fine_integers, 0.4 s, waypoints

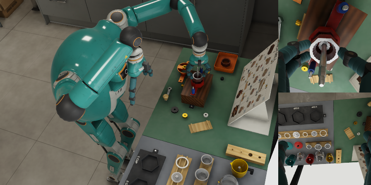R 375 -206 471, 1 0 -100, 0 100 0, 126, tips 0 -75 146, 12 74 147, -12 74 147. L 472 213 140, -2 -2 -100, 92 38 -3, 44, tips 0 30 145, 12 -31 146, -12 -31 146. Base. Camera 789 -893 1352, -35 56 -75, 91 40 -12
37507,-20558,47120,17,31352,69,12610,0,-7490,14558,1151,7364,14674,-1152,7364,14674,47223,21277,14046,-17406,-26046,392,4423,0,3046,14503,1151,-3086,14640,-1151,-3088,14637,0,0,0

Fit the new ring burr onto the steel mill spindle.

37486,-20555,47205,3,31416,1,12610,0,-7487,14559,1152,7360,14675,-1151,7360,14675,47122,21230,12213,-17415,-26053,421,2956,0,1378,14021,1151,-1710,14340,-1151,-1711,14337,-69,-16,3
